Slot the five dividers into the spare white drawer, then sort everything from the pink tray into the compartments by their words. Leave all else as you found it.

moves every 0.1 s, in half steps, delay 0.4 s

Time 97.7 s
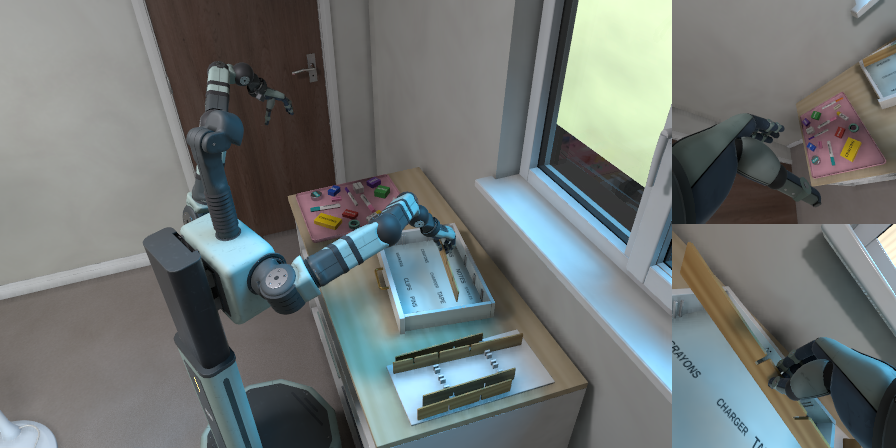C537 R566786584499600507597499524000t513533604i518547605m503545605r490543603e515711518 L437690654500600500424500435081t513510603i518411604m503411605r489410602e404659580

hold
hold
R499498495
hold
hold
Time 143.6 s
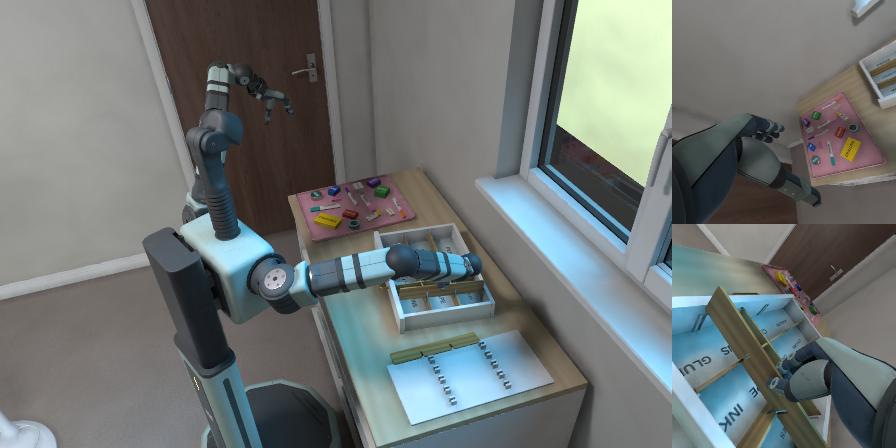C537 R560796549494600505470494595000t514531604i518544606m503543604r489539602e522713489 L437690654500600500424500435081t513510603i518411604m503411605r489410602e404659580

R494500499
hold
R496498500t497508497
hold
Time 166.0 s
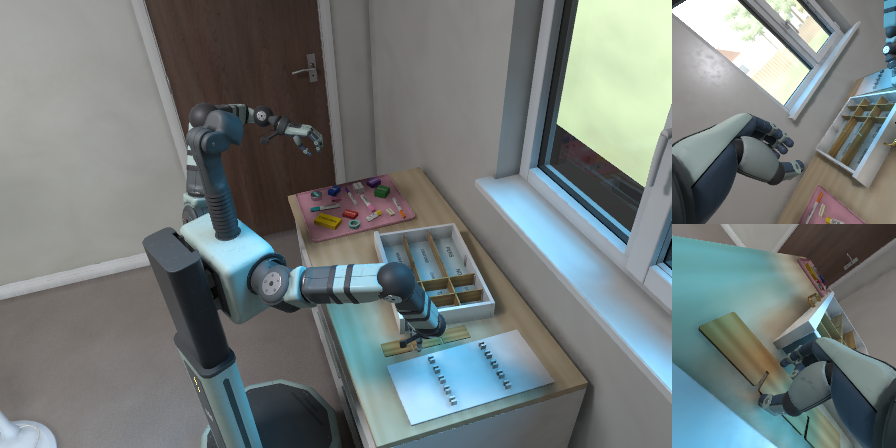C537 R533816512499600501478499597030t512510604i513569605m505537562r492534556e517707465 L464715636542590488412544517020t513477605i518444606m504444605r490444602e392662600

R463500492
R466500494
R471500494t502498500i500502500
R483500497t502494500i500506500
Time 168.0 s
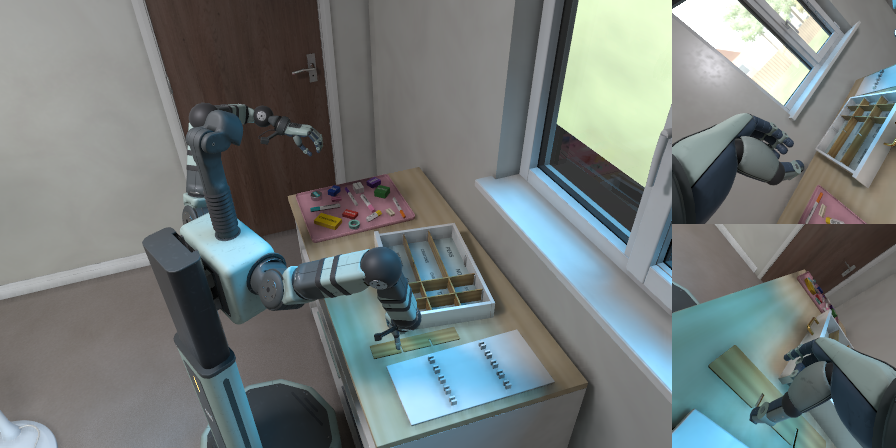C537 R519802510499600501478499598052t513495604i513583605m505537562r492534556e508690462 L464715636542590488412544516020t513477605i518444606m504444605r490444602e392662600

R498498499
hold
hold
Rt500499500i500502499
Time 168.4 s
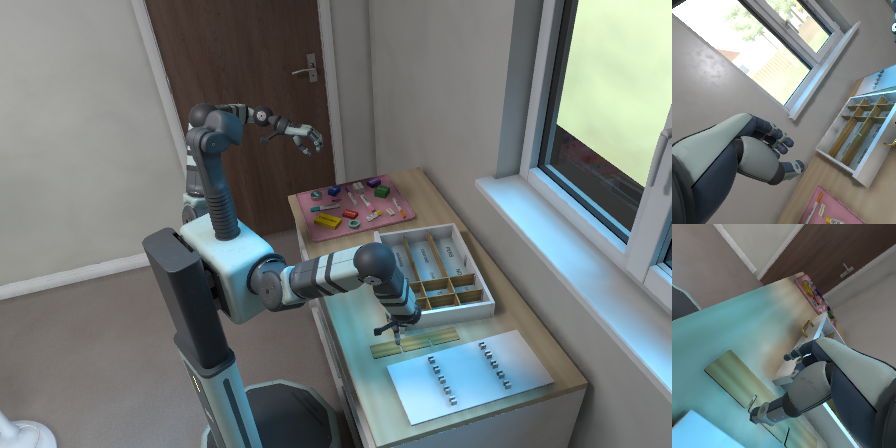C537 R519799510499600501478499598052t513495604i513583605m505537562r492534556e507689461 L464715636542590488412544517020t513477605i518444606m504444605r490444602e392662600

Rt500497500i500504499
Rt500495500i500505499
Rt500496499i500504499
hold
hold
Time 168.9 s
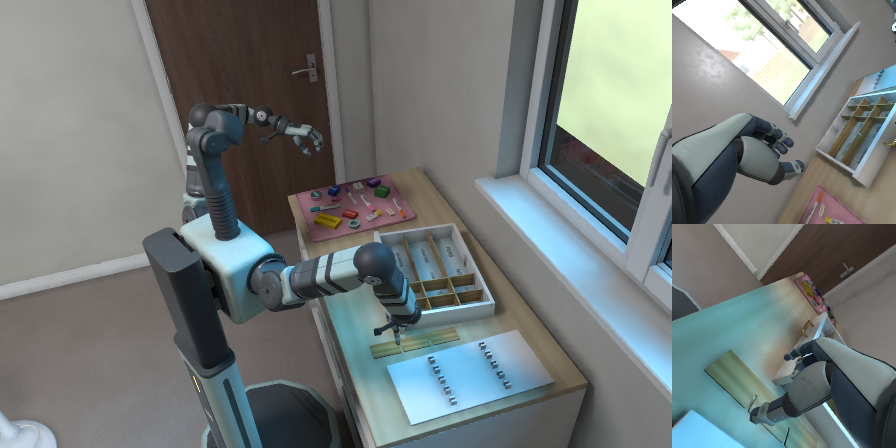C537 R519799510499600501478499598054t513494604i512585605m505537562r492534556e507688461 L464715636542590488412544516020t513477605i518444606m504444605r490444602e392662600

Rt500499500
hold
Rt500503501i500499500
R497502501t500509500i500495500
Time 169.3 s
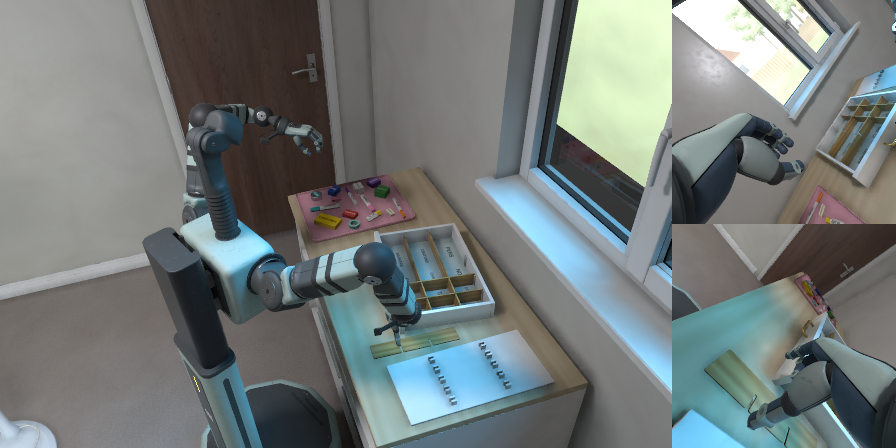C537 R519799510499600501478499598059t513490603i512586605m505537562r492534556e507688461 L464715636542590488412544516020t513477605i518444606m504444605r490444602e392662600

R497508501t500511496i500492496
R498512499t500510494i500492491
R500514500
R498514499t500504495i500500495
R498514499t500503498i500501500
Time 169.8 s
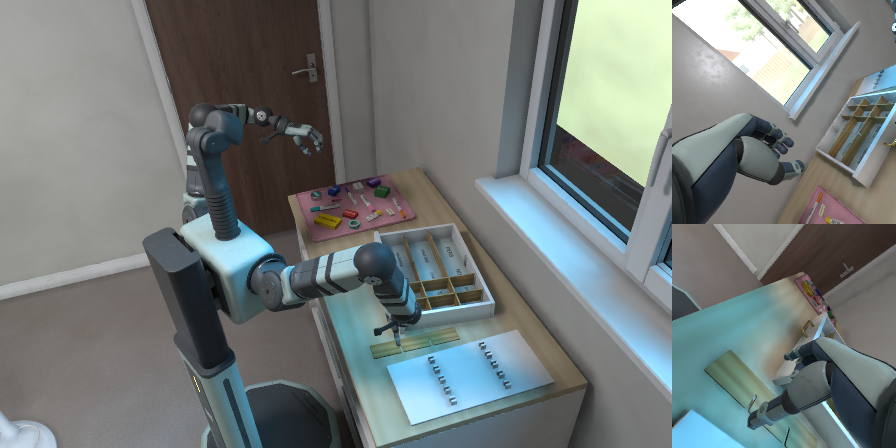C537 R519799510499600501478499598051t513495604i513581606m505537562r492534556e508689461 L464715636542590488412544516020t513477605i518444606m504444605r490444602e392662600

R498514499t498501498i500500499
R497512501t500500499
R497506501
hold
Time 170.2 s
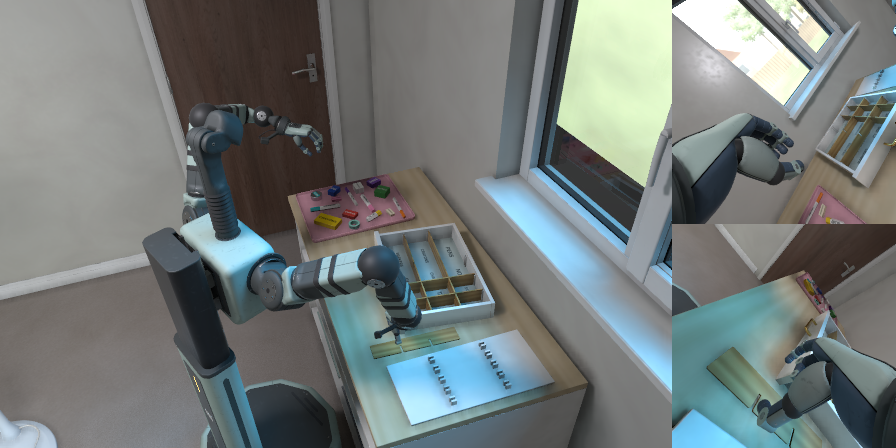C537 R519803510499600501478499598039t513504597i513575598m505537562r492534556e509692462 L464715636542590488412544516020t513477605i518444606m504444605r490444602e392662600

hold
hold
hold
hold
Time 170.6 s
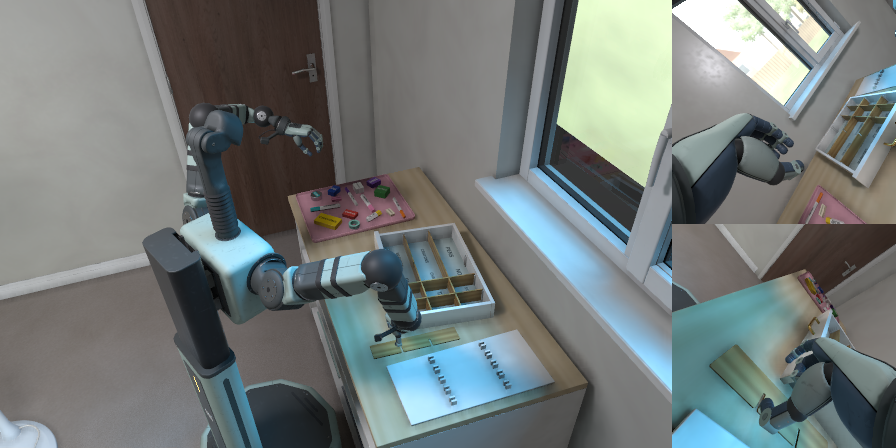C537 R519805510499600501478499598038t513504596i513574597m505537562r492534556e510694462 L464715636542590488412544516020t513477605i518444606m504444605r490444602e392662600

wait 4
R501500498
hold
R498498499
hold
hold
R497508501
R499520502
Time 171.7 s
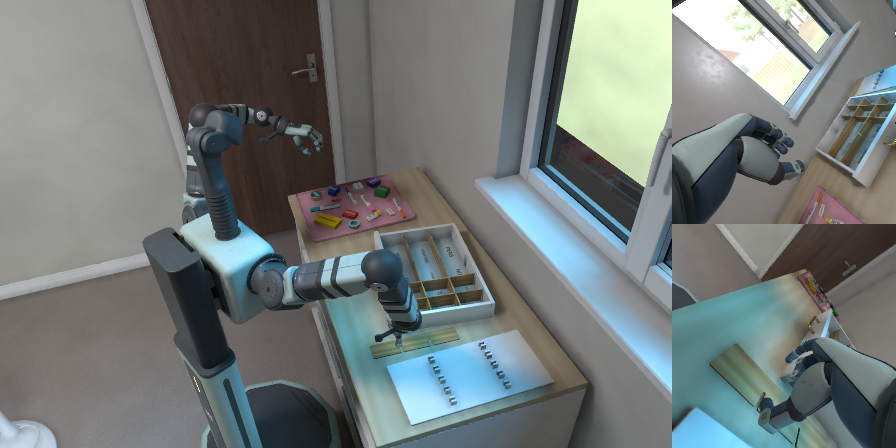C537 R519805510499600501478499598038t513504596i513574597m505537562r492534556e510694462 L464715636542590488412544516020t513477605i518444606m504444605r490444602e392662600

R502532501
R501538503498500499500
R499534502
R497526501
R498520499
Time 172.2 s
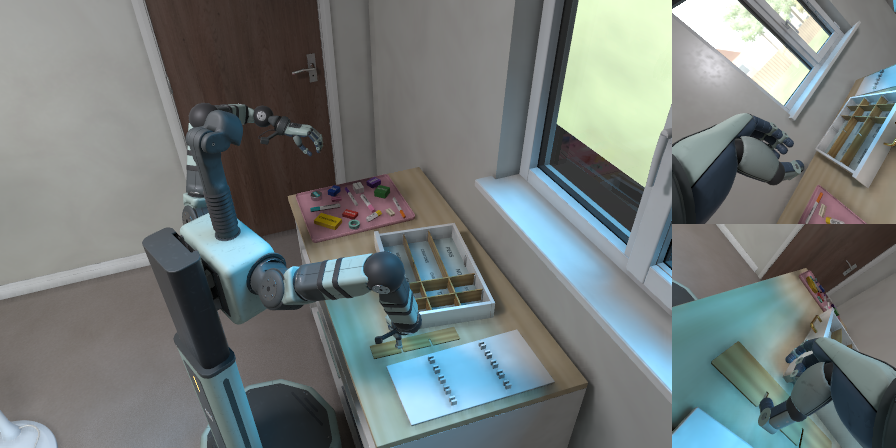C537 R519809510499600500478499598038t513504596i513574597m505537562r492534556e513698462 L464715636542590488412544516020t513477605i518444606m504444605r490444602e392662600

R498518499
R497516501
R500516500t500501499i500499499
R500510500t500504496i500496495
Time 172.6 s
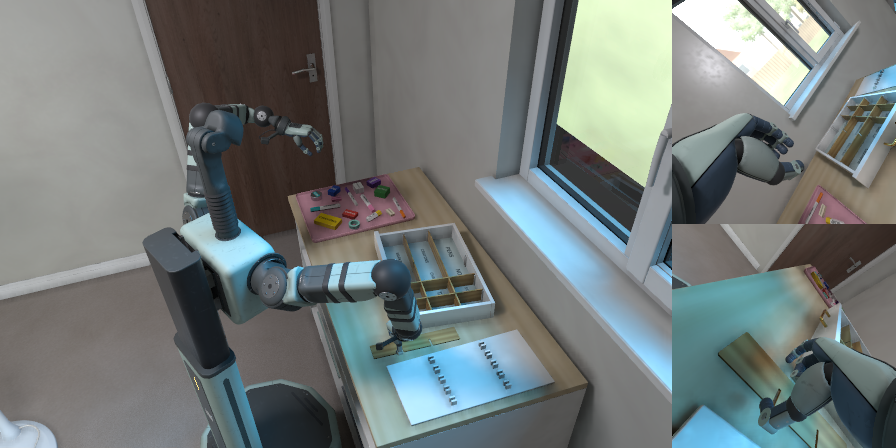C537 R519816510500600500478500598038t513504596i513574597m505537562r492534556e515703463 L464715636542590488412544516020t513477605i518444606m504444605r490444602e392662600

R498510499t500506495i500495495
R498510499i500495496
R497506501t500505498i500495499
R498504499t500504500i500495500
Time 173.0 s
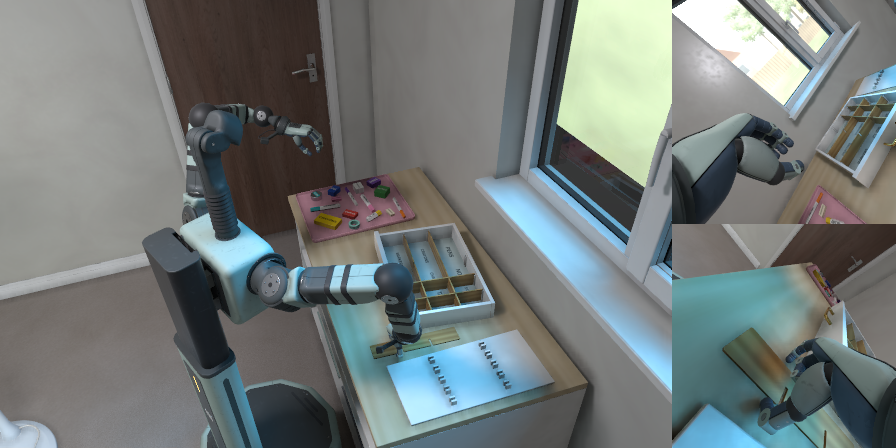C537 R519818510500600499478501598037t513505594i513573595m505537562r492534556e516706463 L464715636542590488412544517020t513477605i518444606m504444605r490444602e392662600

Rt500504500i500499500
R497504498i500498500r500500499
Rt500504499i501496499m500500497r500500497
hold
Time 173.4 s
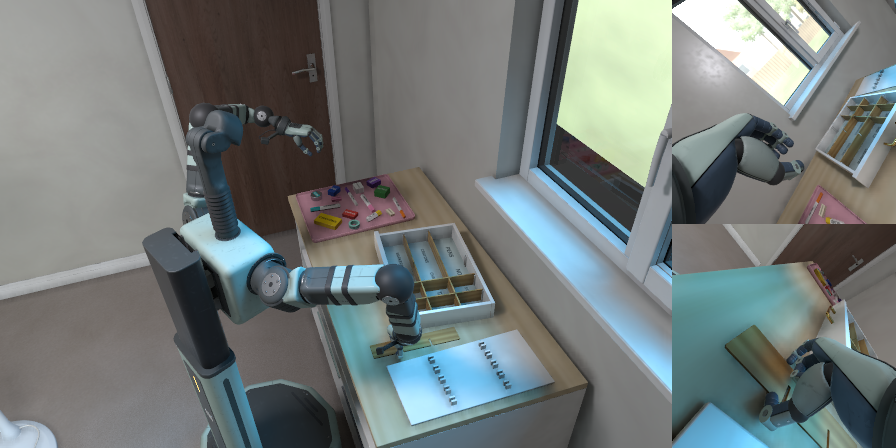C537 R520820510500600500478500598029t513511591i513568591m505537562r492534556e517707463 L464715636542590488412544517020t513477605i518444606m504444605r490444602e392662600

Rt500505499i501495499
R496500500m500500497r500500498
R496496500
R486494496
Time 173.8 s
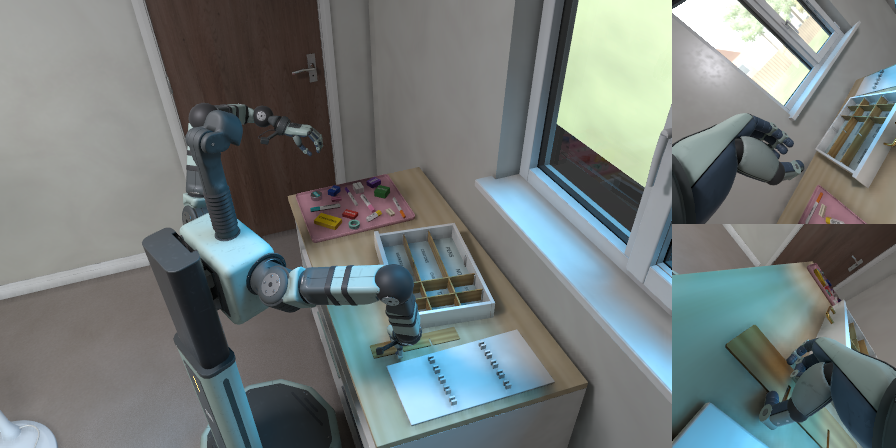C537 R520820510500600500478500598028t513512591i513568591m505537560r492534553e517707463 L464715636542590488412544517020t513477605i518444606m504444605r490444602e392662600

R474494494m500500497r500500498
R465494493
R461496491e494498487
R461498491r500501498
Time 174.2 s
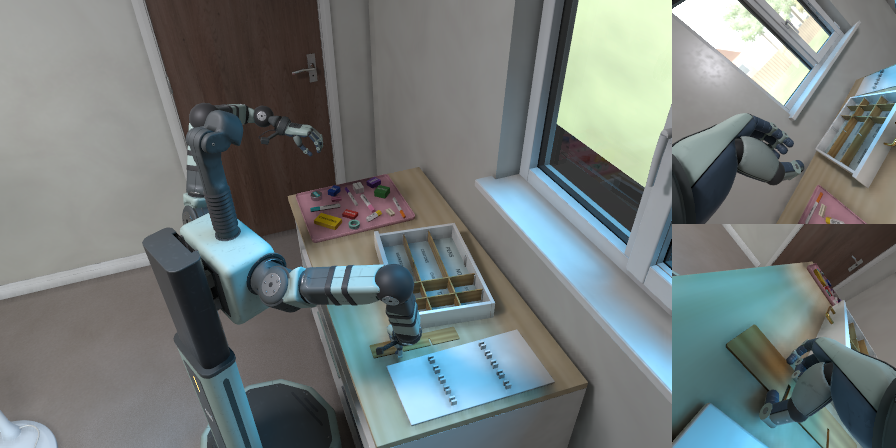C537 R518819510499600499478500598028t514512591i513569591m505537557r492534552e516706463 L465715636542590487412544516020t513477605i518444606m504444605r490444602e392662600

R461500491
R463498492
R466498494
R477498496
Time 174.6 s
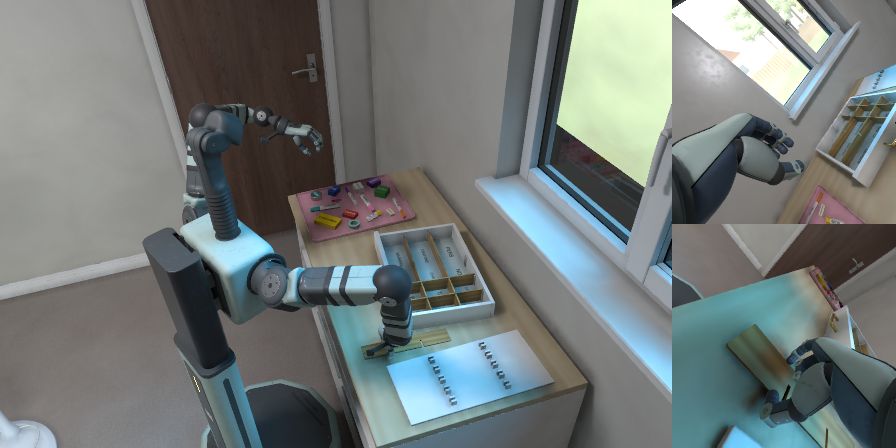C537 R511819508500600500478500598028t514512591i513569591m505537555r492534550e515705461 L464715636542590488412544516020t513477605i518444606m504444605r490444602e392662600

hold
hold
Rt500503499i500495499m500501499r500501500
R498500499t500501500i500498500
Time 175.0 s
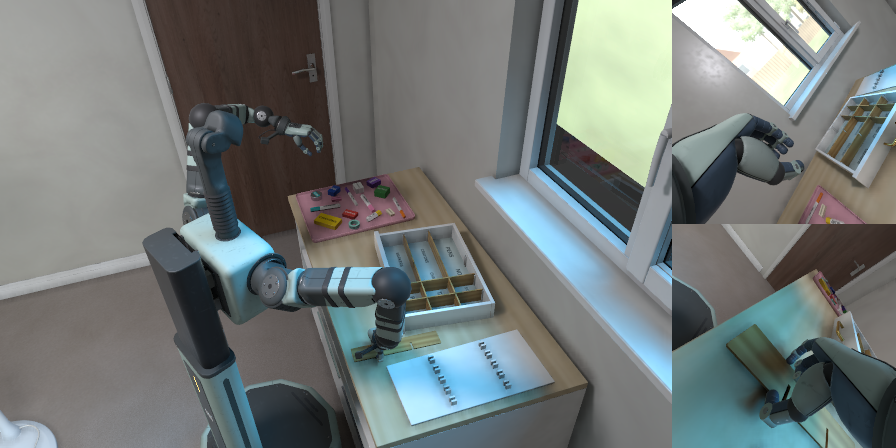C537 R504819507500600500478500598028t514512591i513569591m505537555r492535549e515705459 L464715636542590488412544517020t513477605i518444606m504444605r490444602e392662600

Rt500499500i500501500m500499500r500499500
Rm500499501r500499500
Rt499499500
Rt500496502i500504504m500500503r500500503
Rt499494505i499506507m500500505r500499505
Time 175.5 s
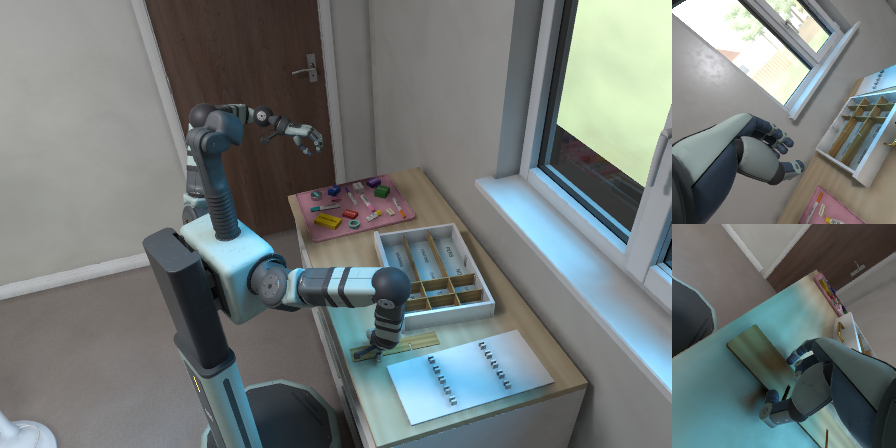C537 R504819507500600500478500598028t514512591i513568591m505537554r492535548e515705459 L464715636542590488412544516020t513477605i518444606m504444605r490444602e392662600

Ri500504505m500500505
Rt500496503m500500505r500500504
Rt500498501i500503501
Rt500498501i500503501r500500502
R501498498t500498501i499504500
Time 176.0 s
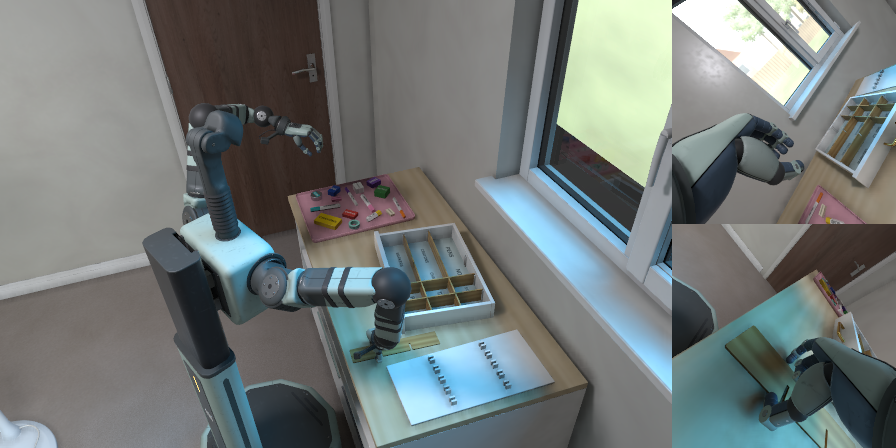C537 R504818507499600500478500598034t513507594i513572596m505536558r492534552e515705459 L464715636542590488412544516020t513477605i518444606m504444605r490444602e392662600

R501490498t500497501
R515490502t500498500
R534492509t500499500i500499500
R546496513t500501500
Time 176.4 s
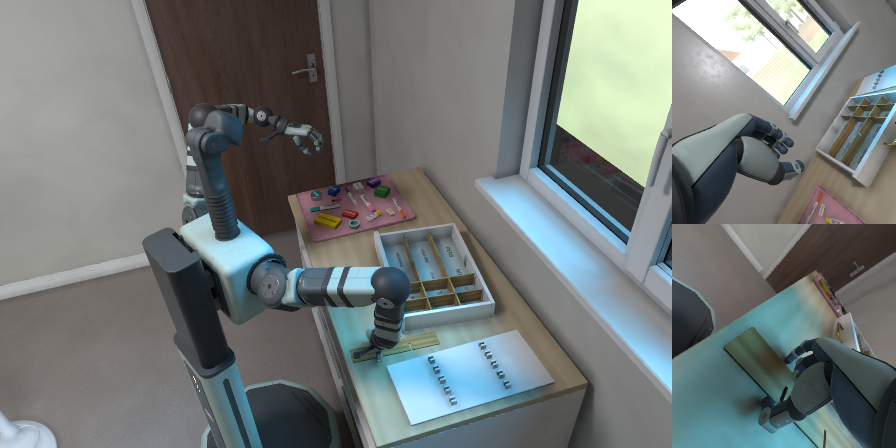C537 R504818507500600500478500598036t513506596i513573597m505536562r492534555e514705460 L464715636542590488412544516020t513477605i518444606m504444605r490444602e392662600

R548498513
R545500511500502500500
R536504510
R522508506
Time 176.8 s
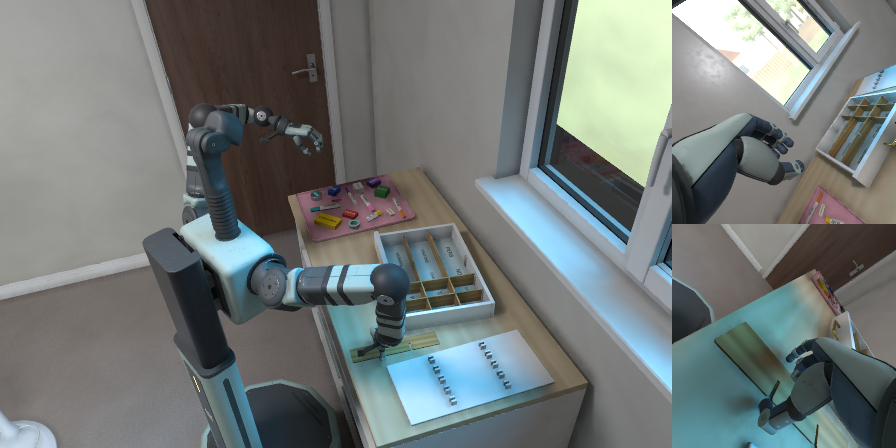C537 R510817508500600500478500598040t513503596i512576597m505536562r492534555e515703461 L464715636542590488412544516020t513477605i518444606m504444605r490444602e392662600

R510514503t500500499i500499499
R500512500t500503496i500496495
R498512499t499505495i500495494
Rt500505496i501495496
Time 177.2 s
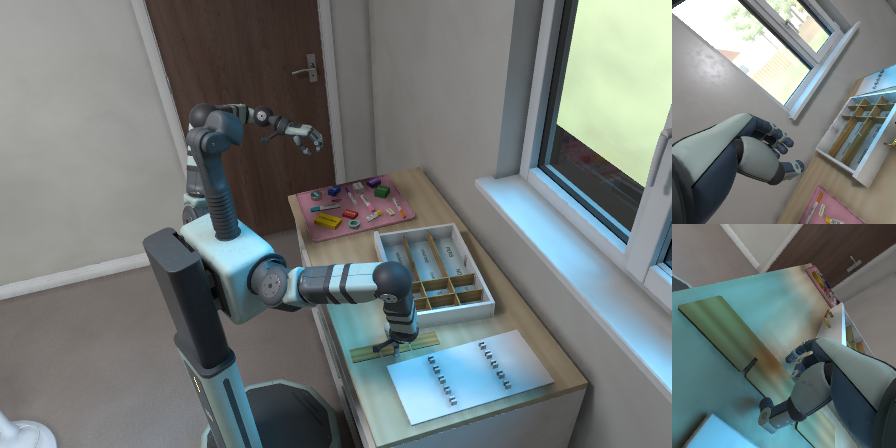C537 R519817511499600500479500598038t513505596i512575597m505536562r492534555e516705463 L465715636542590488412544516020t513477605i518444606m504444605r490444602e392662600

R500508500t500506498i501495499
Rt500505499i500495500
Ri501495500
Rt500501500i500498500
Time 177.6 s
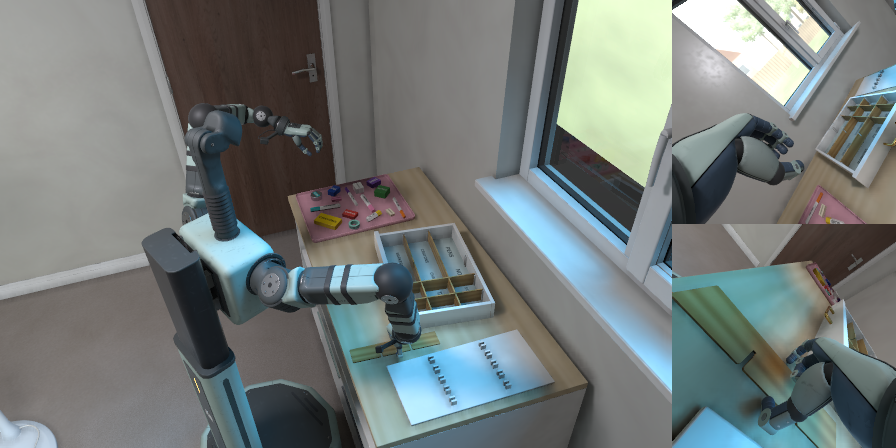C537 R520819511500600499479501598033t513508592i513570592m505536562r492534555e517707464 L464715636542590488412544517020t513477605i518444606m504444605r490444602e392662600

Rt500503500i501496499m500500498r500500498
Rt500504500m500500497
Rr500500497
R497498498i500495499m500500497
